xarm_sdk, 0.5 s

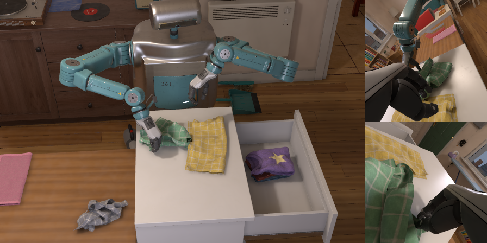R 525 -98 231, 0 0 -100, 87 50 0, 0, tips 14 38 125, 22 51 126, 5 50 126. L 363 89 341, 0 0 -100, -50 87 0, 24, tips 15 -27 124, 21 -66 126, 4 -66 125. Base. Camera 1986 -29 1600, -76 2 -65, 5 100 -2
right.set_servo_cartesian([525.4, -98.2, 230.7, -180.0, 0.0, 119.9])
right.set_gripper_position(0)
right.move_thumb(14.4, 38.1, 125.4)
right.move_index(21.7, 51.2, 126.0)
right.move_middle(4.6, 50.2, 125.7)
left.set_servo_cartesian([362.8, 88.8, 341.1, 179.9, -0.1, -150.1])
left.set_gripper_position(213)
left.move_thumb(14.9, -27.2, 124.5)
left.move_index(21.2, -66.2, 125.5)
left.move_middle(4.3, -66.3, 125.3)
base.move(0.0, 0.0, 0.0)

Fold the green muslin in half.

right.set_servo_cartesian([548.7, -108.1, 266.9, -180.1, 0.0, 119.9])
right.move_thumb(15.4, 47.6, 122.7)
right.move_index(20.8, 45.1, 124.1)
right.move_middle(4.7, 47.2, 124.3)
left.set_servo_cartesian([362.6, 88.7, 341.3, 179.9, -0.1, -150.1])
left.set_gripper_position(218)
left.move_thumb(14.8, -27.2, 124.5)
left.move_index(21.1, -66.8, 125.2)
left.move_middle(4.6, -66.5, 125.2)
